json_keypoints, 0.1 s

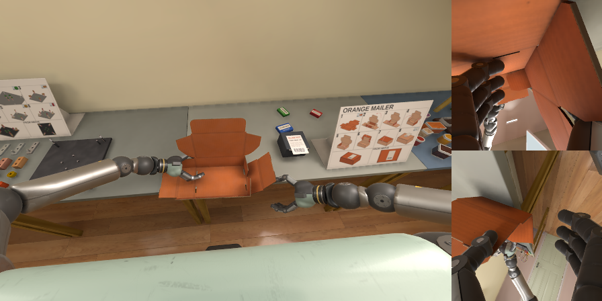R 349 -228 82, 35 64 -68, -90 3 -44, 80, tips 0 -49 145, 23 48 146, 0 48 146, -23 47 146. L 516 89 46, 18 -87 -47, 94 2 33, 61, tips 0 40 145, 23 -37 146, 0 -38 147, -23 -38 147. Base. Head -5 54. Camera 120 -6 712, 58 -5 -81, -8 -100 0
{"right": {"points": [306.8, -305.1, 163.0, 394.2, -229.3, 103.8, 304.7, -226.3, 59.7], "thumb": [0.0, -49.4, 144.7], "index": [23.0, 48.3, 146.5], "middle": [0.0, 48.1, 146.5], "ring": [-23.0, 47.3, 146.5]}, "left": {"points": [495.0, 193.0, 101.9, 554.5, 89.8, 59.2, 478.4, 88.5, 32.5], "thumb": [0.0, 40.2, 145.0], "index": [23.0, -37.3, 145.9], "middle": [0.0, -38.2, 146.5], "ring": [-23.0, -38.2, 146.5]}, "base": [0.0, 0.0, 0.000], "head": [-0.080, 0.948]}

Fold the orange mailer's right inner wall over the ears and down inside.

{"right": {"points": [296.6, -255.0, 176.8, 396.2, -187.0, 127.9, 313.0, -180.5, 71.4], "thumb": [0.0, -50.1, 144.2], "index": [23.0, 48.8, 146.5], "middle": [0.0, 48.6, 146.5], "ring": [-23.0, 47.4, 146.5]}, "left": {"points": [489.1, 193.0, 82.1, 548.8, 90.9, 37.8, 475.1, 89.6, 11.0], "thumb": [0.0, 38.1, 144.5], "index": [23.0, -59.8, 147.5], "middle": [0.0, -37.4, 146.8], "ring": [-23.0, -37.4, 146.8]}, "base": [0.3, 0.0, 0.000]}
